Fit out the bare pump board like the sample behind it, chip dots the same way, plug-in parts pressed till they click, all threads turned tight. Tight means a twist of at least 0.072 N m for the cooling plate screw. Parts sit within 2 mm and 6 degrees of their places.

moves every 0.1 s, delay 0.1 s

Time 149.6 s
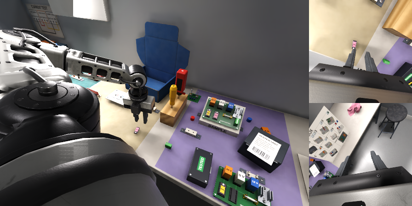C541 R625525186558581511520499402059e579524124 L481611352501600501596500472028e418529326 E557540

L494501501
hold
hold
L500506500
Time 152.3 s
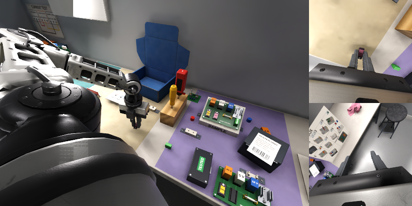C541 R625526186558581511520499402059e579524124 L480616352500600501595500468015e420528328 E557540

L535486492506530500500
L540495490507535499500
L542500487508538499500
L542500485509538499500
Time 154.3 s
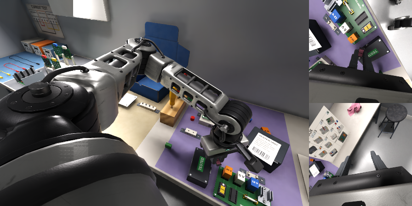C541 R625525186558581511520499402059e579524124 L554610300509600503400509504015e495539344 E557540

L519500464499535508500e543498481
L516500468499531506500e537496481
L510500478499521504500e524498486
L505500488500511502500
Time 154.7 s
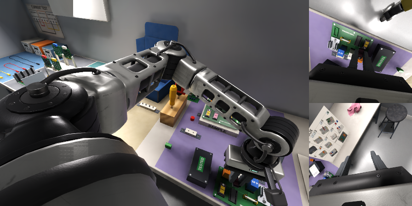C541 R625525186558581511520499402059e579524124 L560610288501600500410501544015e511538336 E557540

L502500496500504500500
hold
hold
hold
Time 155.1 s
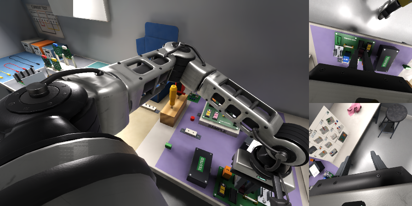C541 R625526186558581511520499402059e579524124 L561611286500600500413500549015e512538336 E557540

L500507500
L500515500
L500524500
L500528500
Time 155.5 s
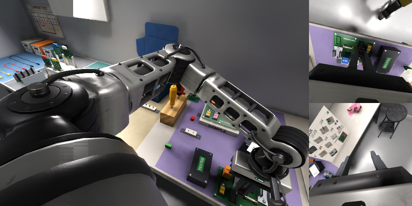C541 R625526186558581511520499402059e579524124 L561615286500600500413500549015e513541335 E557540

L500524500
L500516500
L500511500
L499508500
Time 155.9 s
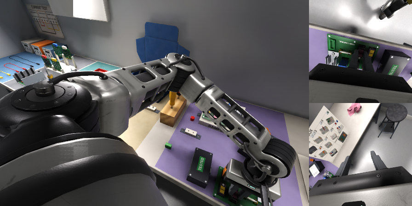C541 R625526186558581511520499402059e579524124 L561624286500600500413500549015e513546334 E557540

L500504500
hold
hold
L500501500500500500510
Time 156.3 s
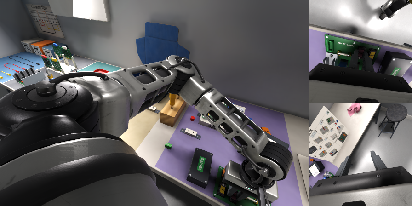C541 R625526186558581511520499402059e579524124 L561626286500600500413500549015e513546334 E557540

hold
L500500500
hold
L500496500
L500490500
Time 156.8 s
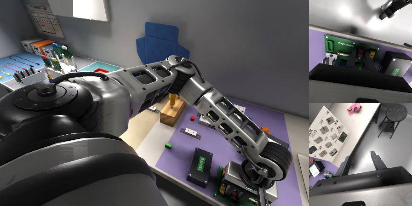C541 R625526186558581511520499402059e579524124 L561625286500600500413500549025e513546334 E557540

L500490500
L500495500
hold
hold
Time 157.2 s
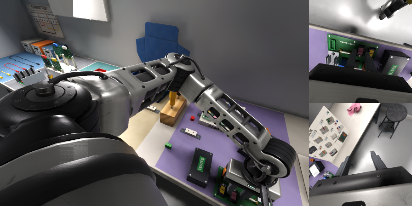C541 R625526186558581511520499402059e579524124 L561623286500600500413500549025e513545334 E557540

L500500500500500500475
hold
hold
hold
L500501500
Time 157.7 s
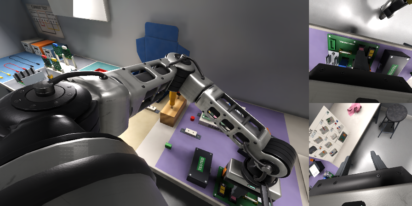C541 R625526186558581511520499402059e579524124 L561623286500600500413500549000e513545334 E557540

L500503500
L500505500
L500506500
L499507500
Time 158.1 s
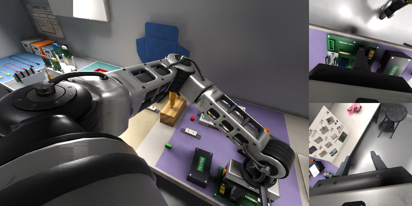C541 R625526186558581511520499402059e579524124 L561624286500600500413500549000e513546334 E557540

L498509500
L497513500
L496518501
L496520501
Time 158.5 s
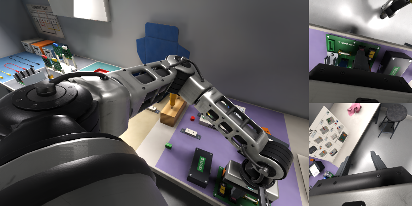C541 R625526186558580511520500402059e579524124 L562625286502600500413501549000e513546334 E557540

hold
hold
L498510500
L499501500
L500495500
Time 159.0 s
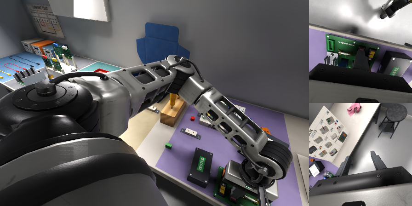C541 R625526186558581511520499402059e579524124 L561625286500600500413500549000e513546334 E557540

L500488500
L500476500
L499469501500499500500
L495474506500494498500
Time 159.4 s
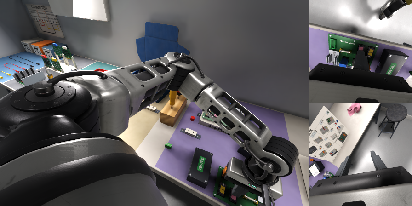C541 R625525186558581511520499402059e579524124 L561618286500600500413500549000e512541335 E557540

L488485512500488496500
L480493521501479492500
L474498528501471488500
L470500532501467487500
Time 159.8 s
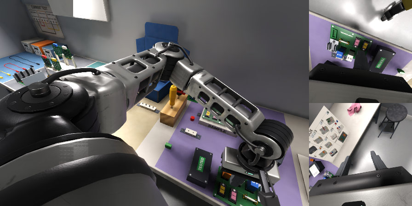C541 R625526186558581511520499402059e579524124 L553611295512599503403511521000e498539343 E557540

L468500533501466488528
L467500534500466492500
L465501534498466496500e448496507
L464501533496466500500
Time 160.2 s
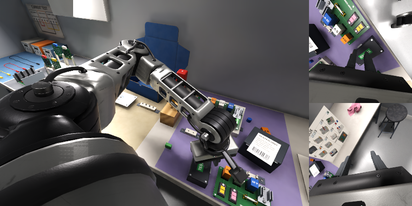C541 R625526186558581511520499402059e579524124 L538611309521597511407523471028e474539348 E557540

L464500532494466503500
L463501531492466506500
L463501530490466508500
L466501527490469508500
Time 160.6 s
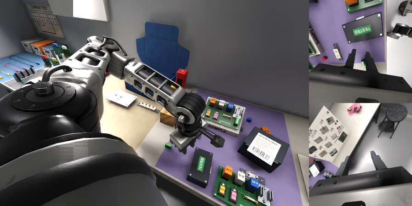C541 R625525186558581511520499402059e579524124 L522611323508599507433511426028e454537346 E557540

L472500523492474507500
L481500516495483505500
L490500508498491502500
hold
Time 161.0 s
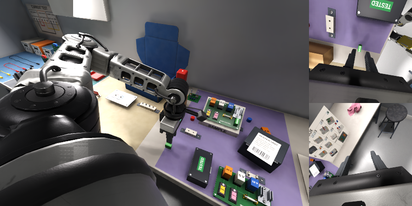C541 R625525186558581511520499402059e579524124 L514611330500600500455500411028e446535344 E557540

hold
L500500500500500500500
hold
L500502501
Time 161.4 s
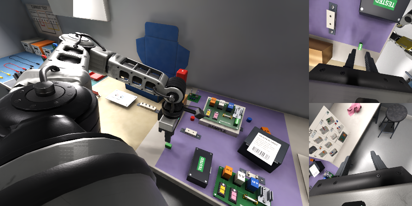C541 R625525186558581511520499402059e579524124 L513611330500600500457500410028e446535344 E557540

L500508501
L500515500
L500521500
L499525500
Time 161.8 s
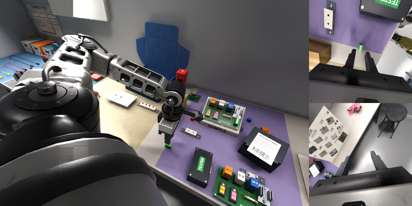C541 R625525186558581511520499402059e579524124 L513617330500600500457500410028e447537344 E557540

L499522500
L500517500
L500514500
L500511501
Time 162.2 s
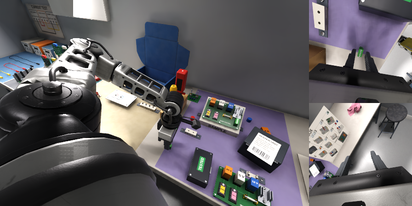C541 R625525186558581511520499402059e579524124 L513625330500600500457500410028e450539345 E557540

L500506500
L500502500500500501500
hold
hold
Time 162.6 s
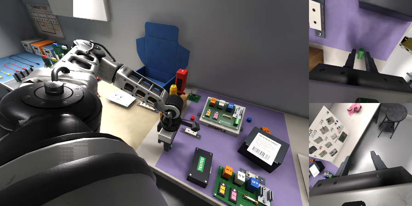C541 R625525186558581511520499402059e579524124 L513627330499600500457499410028e451540345 E557540

L500500500500500500472
hold
hold
hold
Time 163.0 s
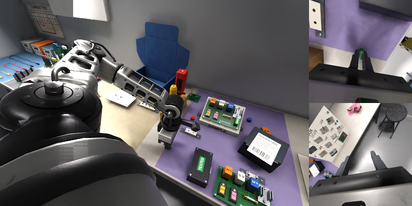C541 R625525186558581511520499402059e579524124 L513627330499600500457500410012e451540345 E557540

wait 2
L500494500
L500486500
L502472499500499499500
L505462496501497499500
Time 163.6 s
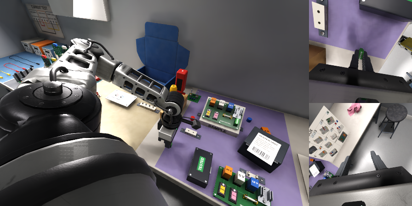C541 R625525186558581511520499402059e579524124 L513621330500600500457500410012e448538345 E557540

L516464488503490498500e507492503
L528474479504483495500e523496507
L539487471505477490500e537503508
L545496466504473486500e544509507
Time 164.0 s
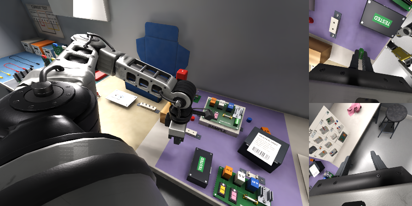C541 R625525186558581511520499402059e579524124 L524609322507599507480508402012e456536347 E557540

L548499463501471485500
L548499463497471485500
L547500462493471488500
L546500462490471492500
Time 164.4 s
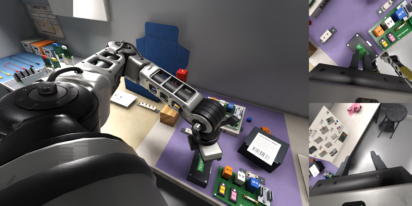C541 R625525186558581511520499402059e579524124 L548609304524596510529503404012e479543347 E557540

L545500461489472497500e556513486
L544500461488472502500
L543500461489471507500
L540501461490471511500
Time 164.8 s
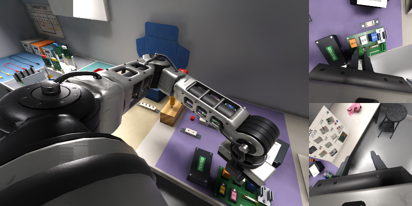C541 R625525186558581511520499402059e579524124 L565609289518598504562492422012e504549338 E557540

L537501464493473513500
L533500468496477512500
L523499478499484508500
L512499489500491503500
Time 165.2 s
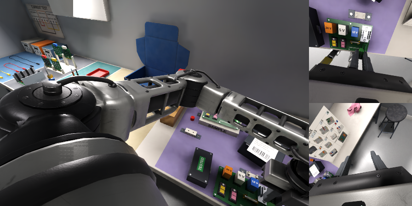C541 R625525186558581511520499402059e579524124 L578609276500600500585500448012e523552323 E557540

L505500497
hold
hold
L500500500500500500500
L500501500
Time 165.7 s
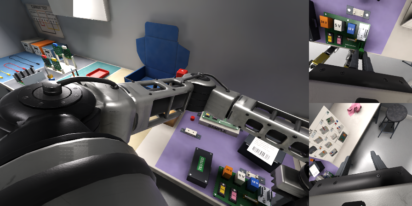C541 R625525186558581511520499402059e579524124 L580609275500600500587500451012e525552321 E557540

L500509500
L499518500
L499525500
L500527500
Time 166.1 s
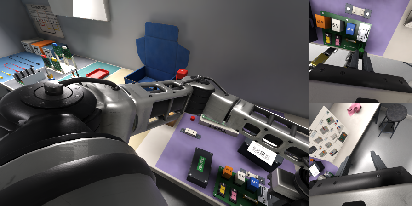C541 R625525186558581511520499402059e579524124 L579617275500600500587500451012e524555320 E557540

L500521499
L500513499
L500510500
L500509500
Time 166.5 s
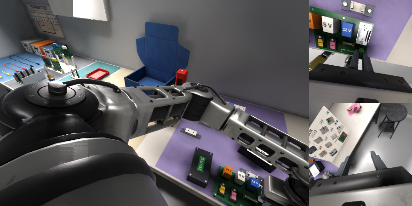C541 R625525186558581511520499402059e579524124 L579623275500600500587500451012e524558319 E557540

hold
L500501500
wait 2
L499505501
L498509501
L497513501
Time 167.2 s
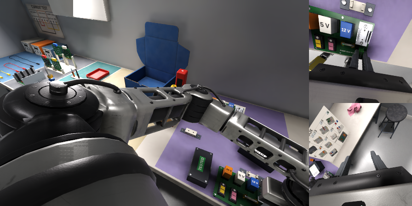C541 R625525186558581511520499402059e579524124 L580624275500600500587500451012e524559319 E557540

L497517501
L497517502
hold
hold
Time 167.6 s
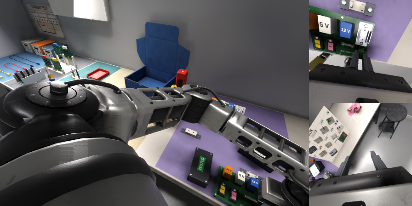C541 R625525186558580511520499402059e579524124 L580624275501600500587499451012e524559319 E557540

L498509501
L500503501
L500501501
L500501500500500500510
hold
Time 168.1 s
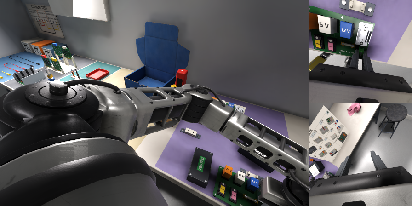C541 R625525186558581511520499402059e579524124 L579624274500600500587500451013e523559319 E557540

hold
hold
L500499500
L500495500
L500489500
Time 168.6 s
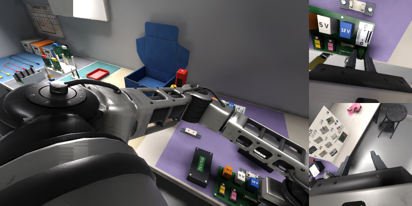C541 R625525186558581511520499402059e579524124 L579624274500600500587500451022e523559319 E557540

L500477501
L498466501500500499500
L491459500500500496500
L481458500500500493500
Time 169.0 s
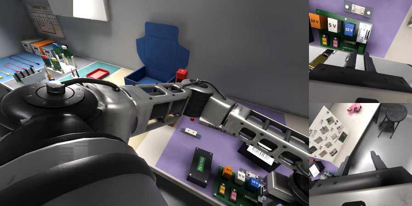C541 R625525186558581511520499402059e579524124 L579612275502600500587498451022e522553323 E557540

L469457500500500489500
L462457500501500486540
L463458500501500486540
L470461499500500489540e481482518
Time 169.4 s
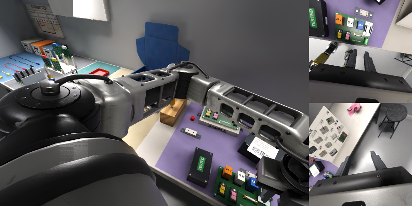C541 R625525186558581511520499402059e579524124 L565594274520598501585483450022e512546334 E557540

L482473500500500494540
L493485500500500497540
L498494500500500499540
L500498500500500500518
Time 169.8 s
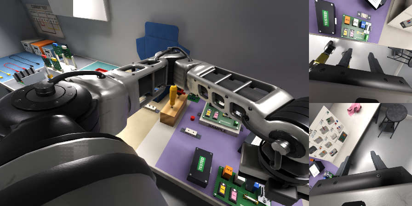C541 R625525186558581511520499402059e579524124 L558583274529596501583475451064e509542337 E557540

hold
hold
hold
hold
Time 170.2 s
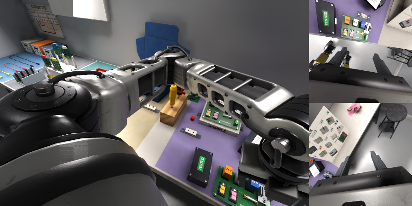C541 R625525186558581511520499402059e579524124 L558583275529596501583475451080e509542337 E557540

hold
hold
hold
hold
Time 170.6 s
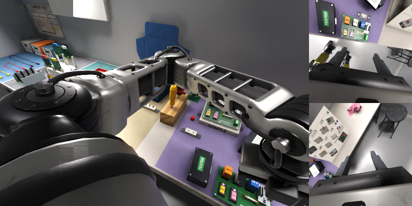C541 R625525186558581511520499402059e579524124 L558583274529596501583475451080e509542337 E557540

hold
hold
hold
hold
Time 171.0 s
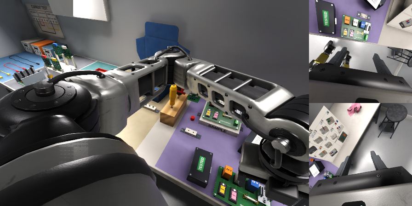C541 R625525186558581511520499402059e579524124 L558583274529596501583475451080e509542337 E557540

done
